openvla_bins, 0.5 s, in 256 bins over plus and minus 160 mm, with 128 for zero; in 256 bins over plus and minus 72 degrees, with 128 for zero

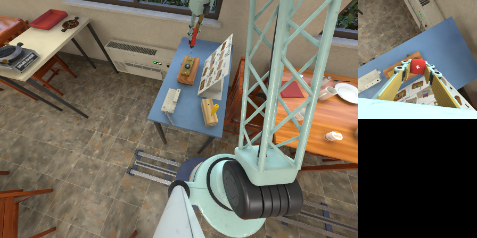R 103 -609 861, -13 27 96, 80 -55 26, 41. Base. Camera 792, 0 -43 -90

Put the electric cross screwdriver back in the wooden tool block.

137 153 95 128 123 119 46 128 128 128
